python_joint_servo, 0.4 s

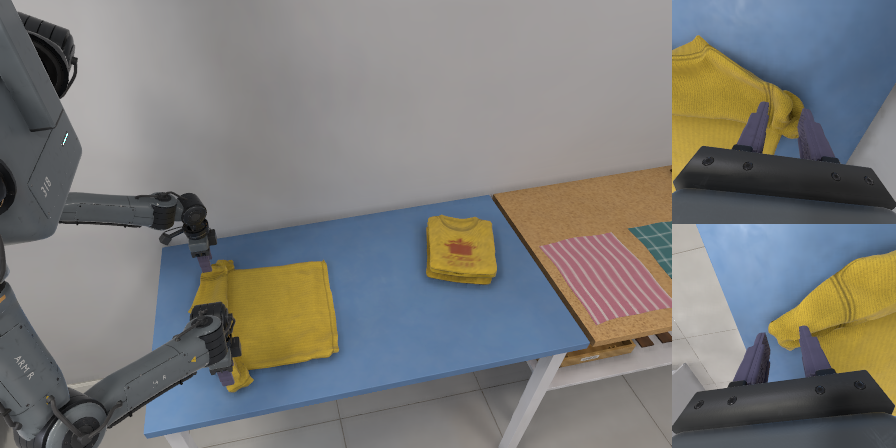R joints 2 19 -51 85 -39 -67 89, 247 -75 865, -2 0 -100, 0 100 0, 39. L joints -30 -10 16 98 3 -68 -22, 197 301 865, -2 0 -100, 0 100 0, 39. Torso joints 708. Base. Camera 427 -716 1895, 12 72 -68, 98 -19 -4
right.servo_j([0.031, 0.331, -0.889, 1.481, -0.675, -1.170, 1.549])
right.gripper.move(0.039)
left.servo_j([-0.520, -0.181, 0.284, 1.712, 0.051, -1.179, -0.382])
left.gripper.move(0.039)
torso.move(0.708)
base.move(0.000, 0.000, 0.000)

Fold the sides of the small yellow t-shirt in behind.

right.servo_j([-0.074, 0.279, -0.711, 1.670, -0.859, -1.353, 1.587])
right.gripper.move(0.045)
left.servo_j([-0.585, -0.168, 0.221, 1.918, 0.064, -1.310, -0.340])
left.gripper.move(0.045)
